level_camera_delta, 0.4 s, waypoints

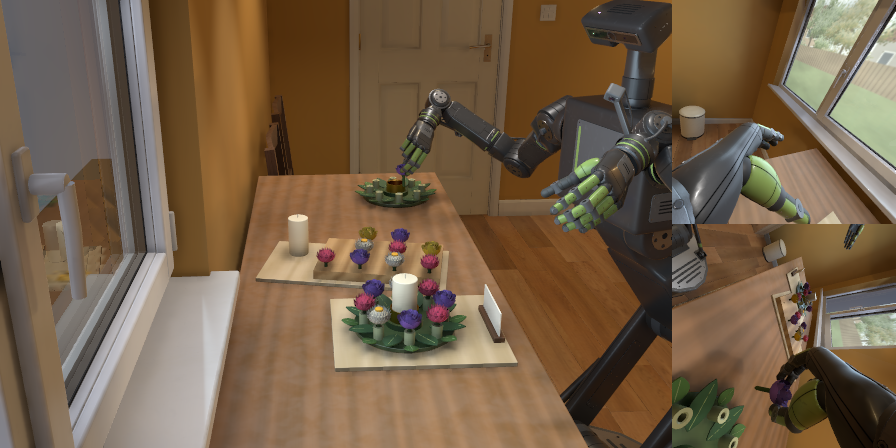R 192 614 2032, -59 80 -3, 3 -1 -100, 33, tips 15 22 124, 24 69 125, 6 70 125, -10 43 56, -22 42 51. L 345 396 1120, -84 53 7, 12 6 99, 96, tips 15 12 123, 21 -106 124, 4 -106 125, -13 -107 122, -28 -104 102. Base. Camera 1585, 0 36 93, 100 1 0

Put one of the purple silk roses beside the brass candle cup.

R494525546501513500485t501507499i500497499m500495499r500500500l500500500 L500500500 B500500500
